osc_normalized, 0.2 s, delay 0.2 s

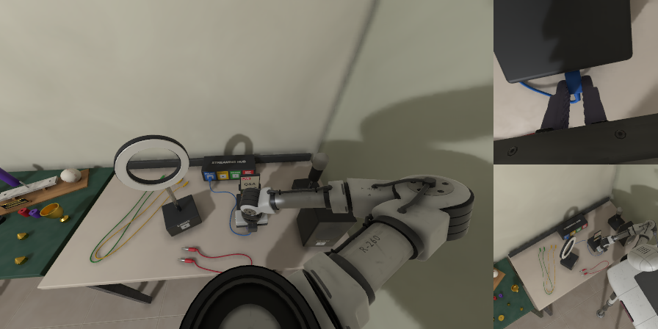R 550 -1 44, 11 0 -99, 12 -99 2, 16. Base. Camera 252 3 682, 72 3 -70, 4 -100 0

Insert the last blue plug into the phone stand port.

[0.020, 0.003, -0.016, 0.000, 0.000, 0.000, 0.87, 0.000, 0.000, 0.000]
